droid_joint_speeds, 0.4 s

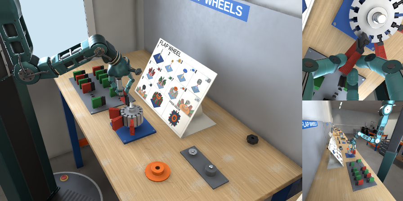R joints -33 -4 117 14 -72 160, 352 213 139, 3 4 -100, -59 -81 -5, 15, tips 0 -19 152, 11 7 151, -13 7 151. Torso joints 831. Base. Camera 833 -650 765, -31 77 -56, 93 37 0

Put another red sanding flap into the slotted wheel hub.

[0.00, -0.01, -0.05, 0.01, 0.06, -0.02, 1.00, 0.000, 0.000, 0.000, 0.000, 0.000, 0.000, 0.000, 0.000, 0.000, 0.000, 0.000, 0.000, 0.000]
